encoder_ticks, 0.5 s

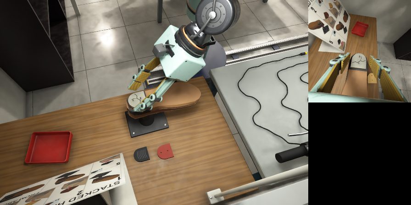R joints 33 43 106 -75 32 -56, 669 -611 972, 0 -60 -80, -100 0 0, 74. Torso joints 154. Camera 1012 -660 1555, -46 14 -88, 28 96 1
2419,2542,3250,1200,2407,1406,74,154

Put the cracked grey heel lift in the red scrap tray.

2419,2542,3251,1197,2406,1409,47,154
